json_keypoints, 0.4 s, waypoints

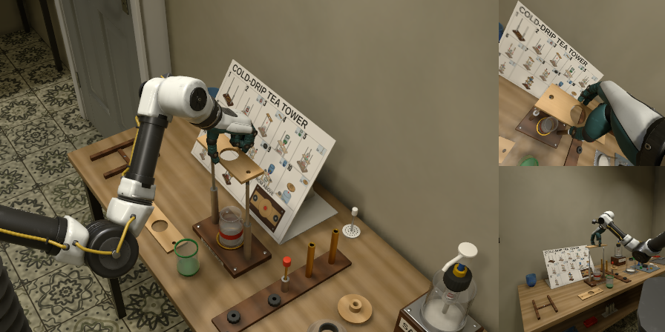R 516 -473 302, 1 -1 -100, 90 -43 1, 54, tips 15 10 124, 24 79 125, 7 79 126, -10 43 57, -22 42 52. Base. Camera -324 -979 1148, 65 36 -67, 48 -88 0
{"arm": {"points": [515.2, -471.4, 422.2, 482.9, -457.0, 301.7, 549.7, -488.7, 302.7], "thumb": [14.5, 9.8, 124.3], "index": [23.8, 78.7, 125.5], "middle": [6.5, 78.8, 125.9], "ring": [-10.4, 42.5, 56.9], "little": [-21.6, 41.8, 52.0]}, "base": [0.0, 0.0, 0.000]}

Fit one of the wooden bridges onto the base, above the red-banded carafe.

{"arm": {"points": [515.1, -471.1, 392.7, 489.5, -459.9, 272.4, 542.9, -485.3, 273.1], "thumb": [16.5, 18.8, 124.3], "index": [23.4, 74.2, 125.1], "middle": [5.5, 74.8, 124.9], "ring": [-10.6, 42.5, 56.4], "little": [-21.4, 41.4, 51.4]}}
